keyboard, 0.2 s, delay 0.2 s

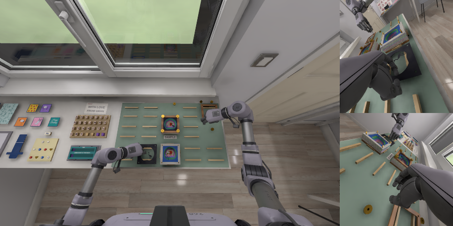R 253 728 216, -3 100 0, -100 -3 -1, 25, tips 15 27 124, 22 67 125, 5 66 126, -11 40 66, -27 38 59. L -200 798 24, 0 100 0, -96 0 -29, 3, tips 15 -32 108, 22 -55 109, 5 -44 66, -12 -42 58, -27 -39 53. Base. Head 0 69. Camera 814, 0 93 36, 100 0 0

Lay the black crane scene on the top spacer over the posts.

R> d33 f5 w34 x1 L> x3
